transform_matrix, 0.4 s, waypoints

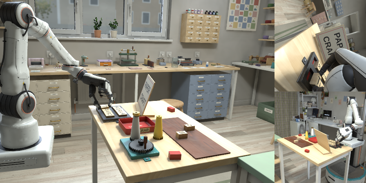R 450 192 43, 15 -55 -82, 99 7 14, 20, tips 21 38 176, 21 94 177, 9 64 89, -14 60 79, -31 60 72. Camera 283 -1052 435, 26 93 -24, 96 -26 3
matrix: 0.018 0.988 0.152 0.450 0.831 0.069 -0.551 0.192 -0.555 0.136 -0.820 0.043; gripper: 0.020; thumb: 0.021 0.038 0.176; index: 0.021 0.094 0.177; middle: 0.009 0.064 0.089; ring: -0.014 0.060 0.079; little: -0.031 0.060 0.072

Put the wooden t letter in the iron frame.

matrix: -0.053 0.998 0.044 0.455 0.826 0.069 -0.560 0.191 -0.561 0.007 -0.828 0.039; gripper: 0.005; thumb: 0.023 0.063 0.169; index: 0.025 0.070 0.170; ring: -0.014 0.061 0.079; little: -0.030 0.060 0.073
